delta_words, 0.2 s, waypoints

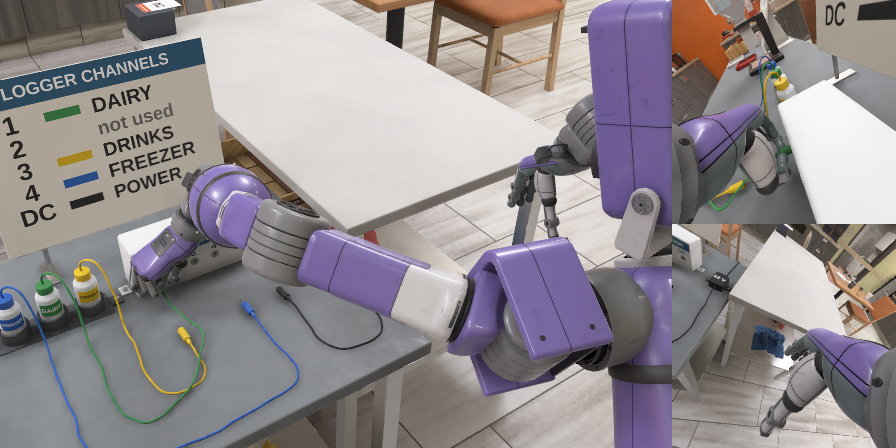R 322 653 926, 3 99 -12, -29 12 95, 96, tips 15 -12 123, 21 106 124, 4 106 125, -13 107 122. L -300 816 924, -8 99 11, 81 0 58, 0, tips 17 -36 105, 19 -56 108, 6 -45 63, -10 -43 56. Base. Camera 844, 1 59 81, 100 -1 0

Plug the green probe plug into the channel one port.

R away 1 tipaway 1 L left 2 away 14 tipaway 0t504480488i505520486m500501501r500500500 B500500500
